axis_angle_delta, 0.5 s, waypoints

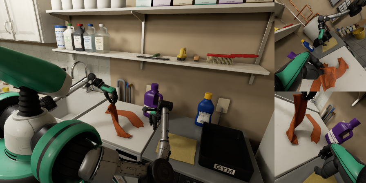R 574 -238 970, 0 1 -100, 72 69 0, 34, tips 15 22 124, 21 71 125, 4 71 125, -13 72 122, -27 74 109. L 556 69 1051, 8 -23 -97, -29 93 -25, 0, tips 15 -40 125, 22 -54 127, 5 -54 126, -13 -47 121, -28 -49 109. Base. Camera -155 -549 1510, 80 48 -37, 52 -85 3

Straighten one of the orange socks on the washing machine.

right position: -1.7 6.7 -1.9; rotation: 0.00 0.00 1.00 16.6; gripper: 2.4; thumb: 0.0 0.7 -0.1; index: 0.0 -0.6 0.0; middle: 0.0 -0.5 0.0; ring: 0.0 -0.6 0.0; little: 0.0 -0.5 0.0
left position: -2.8 -0.9 0.3; rotation: 0.00 0.00 -1.00 2.0; gripper: 0.1; thumb: 0.7 -4.7 -2.9; index: -0.4 2.8 -1.4; middle: 0.0 1.4 -0.7; ring: 0.0 0.0 0.0; little: 0.0 0.0 0.0
base: 0.0 0.0 0.0
